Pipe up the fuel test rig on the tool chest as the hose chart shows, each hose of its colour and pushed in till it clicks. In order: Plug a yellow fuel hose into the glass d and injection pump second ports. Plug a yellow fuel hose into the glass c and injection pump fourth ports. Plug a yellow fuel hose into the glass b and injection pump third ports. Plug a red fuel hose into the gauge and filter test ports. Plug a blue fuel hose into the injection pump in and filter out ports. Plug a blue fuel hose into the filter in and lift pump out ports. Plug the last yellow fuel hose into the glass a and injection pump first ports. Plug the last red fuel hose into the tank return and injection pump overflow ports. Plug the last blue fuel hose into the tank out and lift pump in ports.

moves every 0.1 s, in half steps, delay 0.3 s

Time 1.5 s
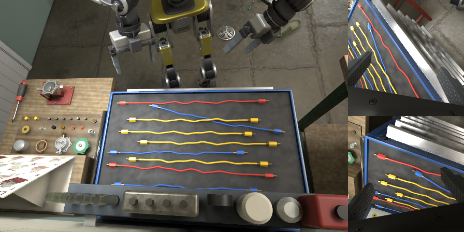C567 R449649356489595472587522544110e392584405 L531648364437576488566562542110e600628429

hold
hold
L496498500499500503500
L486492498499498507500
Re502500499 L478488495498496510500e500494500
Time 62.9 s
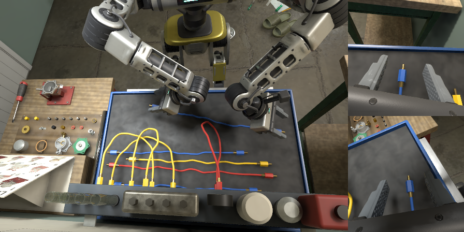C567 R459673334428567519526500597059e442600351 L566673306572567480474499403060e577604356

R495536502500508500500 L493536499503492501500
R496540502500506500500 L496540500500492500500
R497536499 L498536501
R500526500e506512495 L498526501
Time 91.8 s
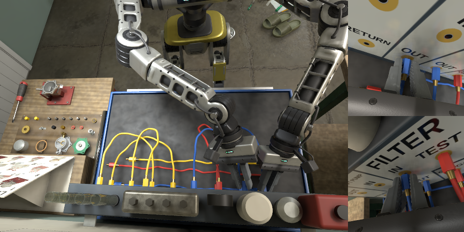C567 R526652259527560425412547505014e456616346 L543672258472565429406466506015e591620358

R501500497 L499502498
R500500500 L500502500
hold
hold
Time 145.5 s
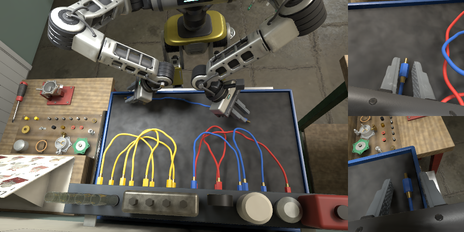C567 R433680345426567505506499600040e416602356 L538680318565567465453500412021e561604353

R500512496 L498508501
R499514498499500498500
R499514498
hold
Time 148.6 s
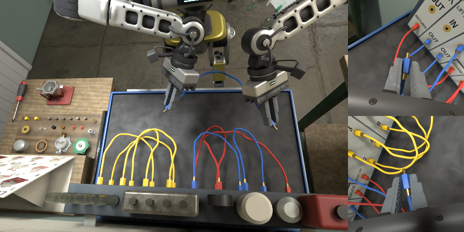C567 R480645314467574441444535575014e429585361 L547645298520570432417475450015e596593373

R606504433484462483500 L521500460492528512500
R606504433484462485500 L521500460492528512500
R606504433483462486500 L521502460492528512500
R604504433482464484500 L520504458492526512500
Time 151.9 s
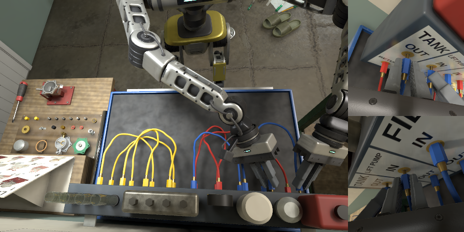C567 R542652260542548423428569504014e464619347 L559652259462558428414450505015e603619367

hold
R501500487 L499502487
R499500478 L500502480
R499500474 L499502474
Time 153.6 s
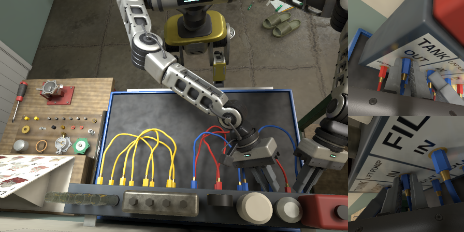C567 R542652257542547423428570503014e465620347 L559652256462557427414449505015e602620365

L500500500
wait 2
R493494510 L506492508
R485486520498500501500e468466497 L511482519
R465474533498502505500 L512470532497500497500
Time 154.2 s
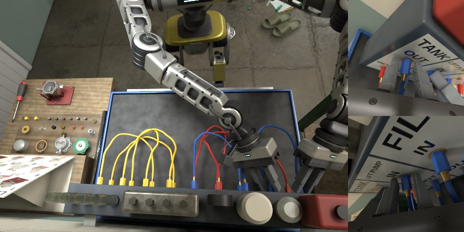C567 R542652257542547423428570503024e465620347 L559652256462557427414450505025e602620365

R444470547496502511500 L506466543495498494500
R421470553492504517500 L495468548491496489500e527458540
R406474555490506522500 L482472552487496486500e522458538
R398478557489506525500 L476478553486498484500e516460536
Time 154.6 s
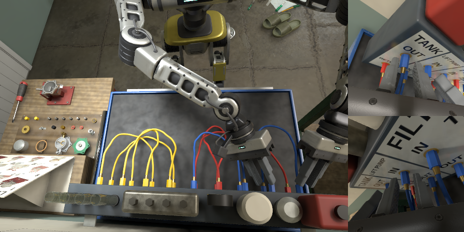C567 R537648263541547422426568503024e459614347 L561648261463557426413451506025e605617368

R396480556490506526500 L475482551486496484500e514470531
R396482556488506527500 L473484552486496484500
R394484557489506529500 L473486552485496482500
R394482557489506529500e431456546 L473484552485496482500
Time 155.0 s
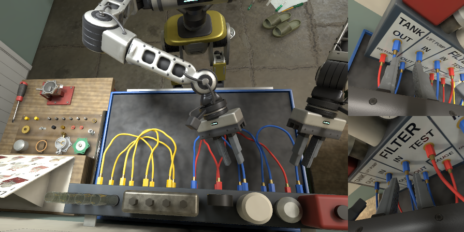C567 R517643275530546417417555501024e440601350 L557642272471553420408461508025e610609377

R394480557488506527540e435460551 L473480552484496483540
R394480557486508528540 L473480552484496483540
R394482557489508529540 L473482552484496483540
R394482557489506529540 L473482552485496482535
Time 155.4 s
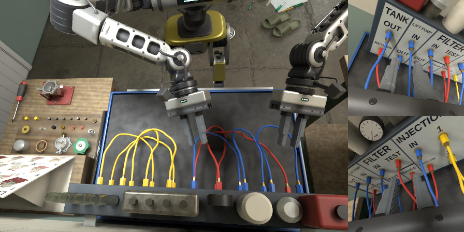C567 R495639287518543412407538500024e424591358 L551639284480547414404474508027e613607382

R394480557488506527500e416512553 L473482552485496482500
R396480556488508527500e409538547 L473482552485496482500
R403482553488508527500e412550548 L475484546486496484500
R424486541490506522500e431546542 L482488537488498488500
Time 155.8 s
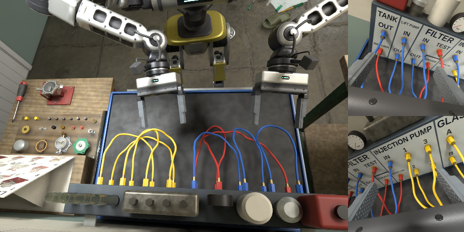C567 R472635299505537407402518501100e408586370 L546634295488538408401488508100e613605383

R449490527493504514500 L487492525492498493500
R473496512497502508500 L494496511
hold
hold
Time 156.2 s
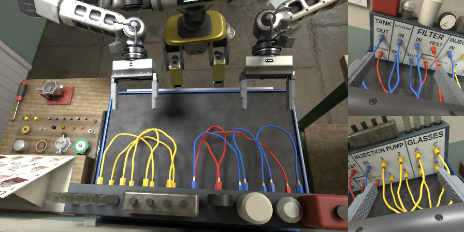C567 R454631310496530405400502505100e391595381 L541631305494530405400499506100e611602382

hold
hold
hold
hold
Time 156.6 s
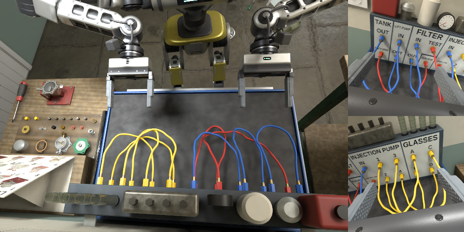C567 R452631311495529404400500505100e388597383 L540631305495529404400500505100e610601381

hold
hold
hold
hold
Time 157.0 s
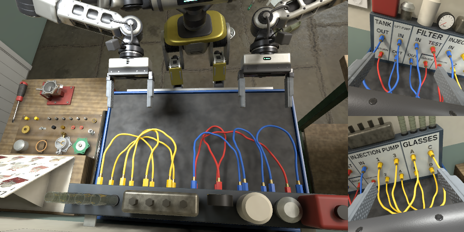C567 R452631311495529404400500505100e388597383 L540631305495529405400500505100e610601381

hold
hold
hold
hold
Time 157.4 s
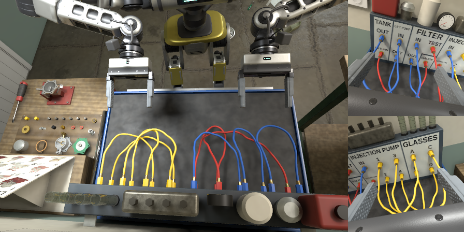C567 R452631311495529404400500505100e388597383 L540631305495529405400500505100e610601381

done
